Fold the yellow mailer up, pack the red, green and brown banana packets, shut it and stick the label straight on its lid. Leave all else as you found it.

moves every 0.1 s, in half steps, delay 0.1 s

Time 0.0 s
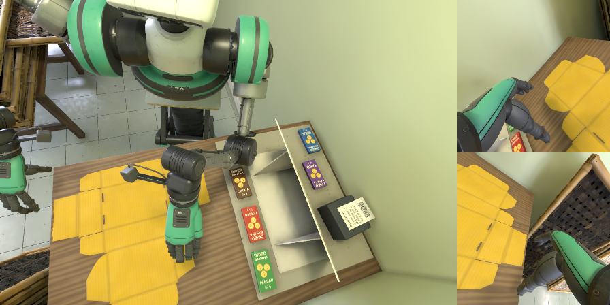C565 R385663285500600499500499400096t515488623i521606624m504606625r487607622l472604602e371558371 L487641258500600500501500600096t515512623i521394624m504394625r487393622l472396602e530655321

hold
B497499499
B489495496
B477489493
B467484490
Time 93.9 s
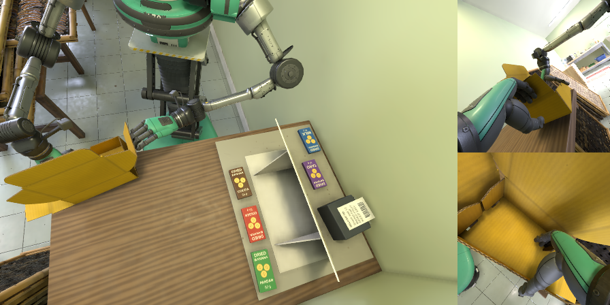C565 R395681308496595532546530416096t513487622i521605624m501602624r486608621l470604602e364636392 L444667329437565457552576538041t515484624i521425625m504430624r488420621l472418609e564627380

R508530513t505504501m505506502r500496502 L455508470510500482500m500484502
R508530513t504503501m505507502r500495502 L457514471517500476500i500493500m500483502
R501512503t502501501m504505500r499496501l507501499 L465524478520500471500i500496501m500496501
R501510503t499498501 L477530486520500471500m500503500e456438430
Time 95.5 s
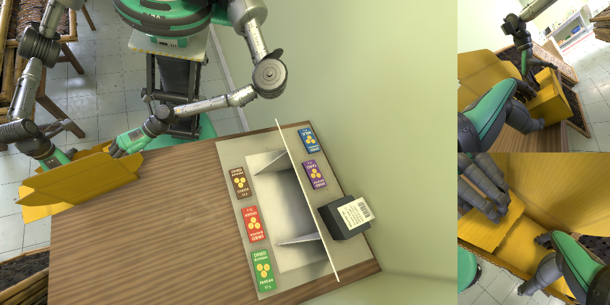C565 R396683310495594534546533417096t515488622i521605624m505605625r488607622l469603603e364637392 L430677321465591477575542550048t515485624i521422626m504422625r487422621l472420609e542608354

Rt500504501 L498516493517506474500t500494500i500503500m500502500
Rl510503498 L499516496519506470500i500503500m500503500l500502500
L501518496519506470500i500503500m500503500l500503500
Rt501503501m500508499 L507516498519508470500t500497500i500504500m500504500r501501500l500504500
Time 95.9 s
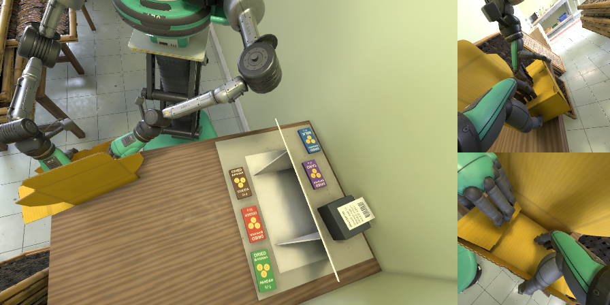C565 R396682310495594534546533417096t515490623i521605624m504606625r488607621l469603603e364637392 L430680321481597488584523550039t515478624i521425625m504423625r487426621l472424609e530593348

Rl510502498 L513514500519508470500t500496499
Rm500509499l511501499 L511504499512504477500t500496499i500504500l500503500e409416513
L507494498507500486500m500502500e440444515
Rt500502500l510502498 L503494497504500493500t500498500i500504500l501502500
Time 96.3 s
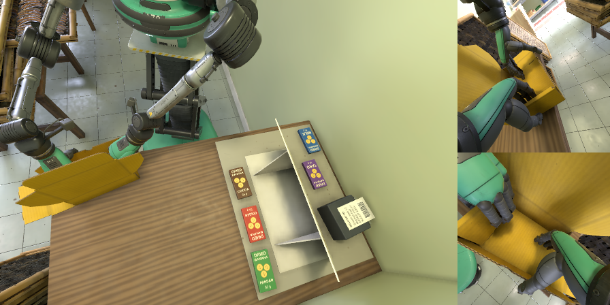C565 R395682310495594534546532417096t515490623i521605624m505606625r488607621l468604602e364637392 L432682321500600500588501547032t515474623i521427625m504426625r488427621l472428609e511573348

Rm499509499r496500500 Lm500503500
Lt500498500l500501500
Rm498509499l511502498 L500500500t500498500i500505499m500504500l500502500
Rr496500501 Li500505499
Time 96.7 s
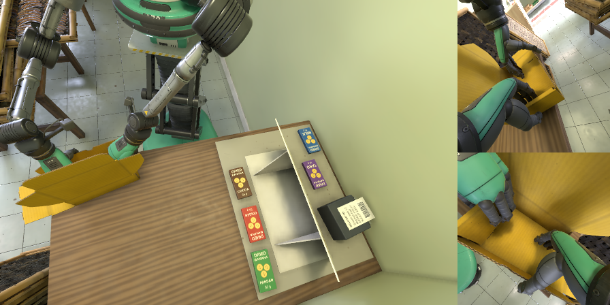C565 R396682310495594534546532417096t516491623i521605624m505606625r487607621l469604603e364638392 L433681321503600501588497547030t515472623i521427626m504427625r488427621l473430609e506569349

Li500505499l500502500
L499502496t500499500i500505499m500504499
Lt500499500l500501500
L501502498t500498500i500505500l500501500
